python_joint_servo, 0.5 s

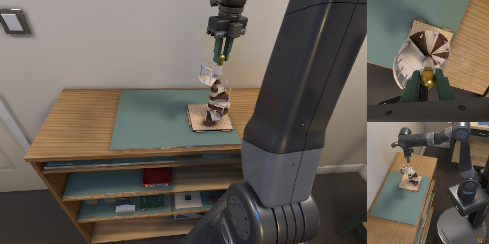R joints 33 22 79 0 80 163, 409 -307 1131, -1 0 -100, -28 -96 0, 25. Torso joints 474. Base. Camera 75 242 1409, 48 -57 -67, -72 -69 7
arm.servo_j([0.577, 0.386, 1.372, -0.005, 1.391, 2.846])
arm.gripper.move(0.025)
torso.move(0.474)
base.move(0.000, 0.000, 0.000)

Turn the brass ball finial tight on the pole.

arm.servo_j([0.573, 0.388, 1.370, -0.013, 1.394, 2.868])
arm.gripper.move(0.036)
